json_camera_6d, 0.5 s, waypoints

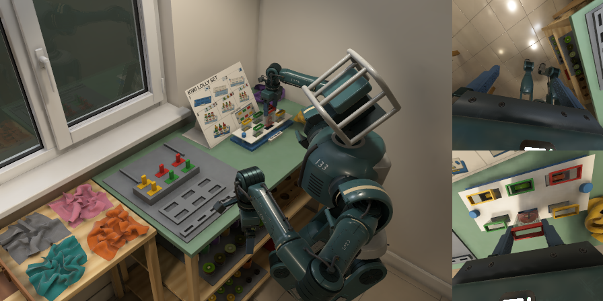R 212 -192 1914, -1 80 60, 68 -43 60, 55. L 61 243 1154, -1 80 60, -7 -60 80, 110. Base. Camera 1136, 0 -80 -60
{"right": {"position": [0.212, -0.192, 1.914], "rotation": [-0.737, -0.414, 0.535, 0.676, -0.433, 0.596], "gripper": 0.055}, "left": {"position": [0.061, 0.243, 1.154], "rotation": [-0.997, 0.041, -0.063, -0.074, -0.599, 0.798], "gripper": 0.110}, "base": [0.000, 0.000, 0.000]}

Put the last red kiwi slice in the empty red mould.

{"right": {"position": [0.234, -0.193, 1.916], "rotation": [-0.679, -0.630, 0.377, 0.617, -0.212, 0.757], "gripper": 0.045}, "left": {"position": [0.061, 0.243, 1.154], "rotation": [-0.997, 0.041, -0.063, -0.074, -0.599, 0.797], "gripper": 0.110}, "base": [0.000, 0.000, 0.000]}
